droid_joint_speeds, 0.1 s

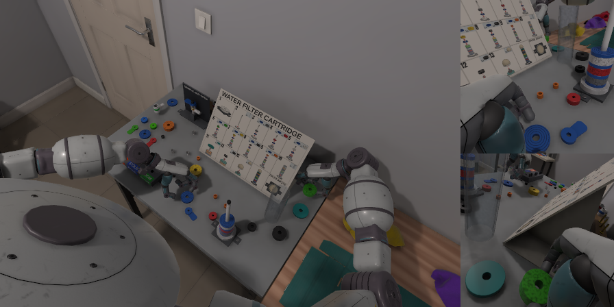R joints 62 40 -35 66 89 -87 -68, 734 -343 38, -17 3 -99, 19 98 0, 29, tips 24 24 136, 24 92 136, 9 54 82. L joints 69 59 -77 107 99 -40 -12, 545 138 39, -36 -30 -88, -65 76 0, 34, tips 24 -21 139, 24 -95 140, 9 -54 93. Torso joints 503. Base. Camera 69 -169 1063, 57 15 -81, 31 -95 4

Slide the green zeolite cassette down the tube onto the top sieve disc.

[-0.10, 0.29, 0.20, 0.49, 0.15, -0.10, 0.42, 0.88, 0.000, 0.000, 0.000, 0.000, 0.000, 0.000, 0.000, 0.000, 0.000, 0.00, 0.00, 0.00, 0.00, 0.00, 0.00, 0.00, 0.72, 0.000, 0.000, 0.000, 0.000, 0.000, 0.000, 0.000, 0.000, 0.000, 0.000, 0.000, 0.000, 0.00]
